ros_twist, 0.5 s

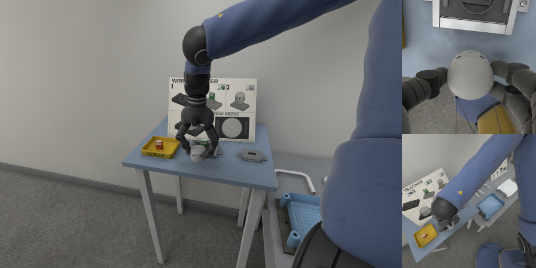R 559 -368 957, 0 0 -100, -74 -67 0, 49, tips 0 -36 176, 15 36 178, -15 35 177. Head -37 30. Camera 126 -60 1330, 70 -52 -50, -60 -80 0

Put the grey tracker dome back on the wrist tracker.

twist: {linear: {x: 0.058, y: -0.070, z: 0.045}, angular: {x: 0.01, y: 0.00, z: 1.34}}
gripper: {position: 0.034}
thumb: {thumb_x: 0.000, thumb_y: 0.000, thumb_z: 0.000}
index: {index_x: 0.000, index_y: 0.000, index_z: 0.000}
middle: {middle_x: 0.000, middle_y: 0.000, middle_z: 0.000}
head: {pan: 0.00, tilt: 0.00}
